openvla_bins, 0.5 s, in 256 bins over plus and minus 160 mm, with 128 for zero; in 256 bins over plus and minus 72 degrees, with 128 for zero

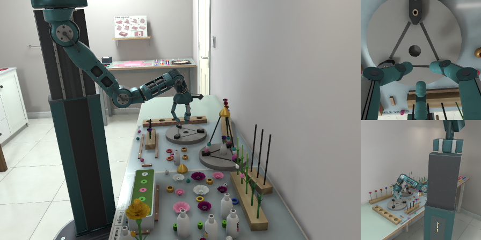R 15 -4 1435, 1 94 34, -51 30 -81, 33, tips 0 -24 153, 22 13 153, -21 12 153. Base. Camera 620, -3 -93 -36

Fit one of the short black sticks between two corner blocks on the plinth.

43 112 110 129 122 123 56 128 128 128 128 128 128 128 128 128 128 128 128
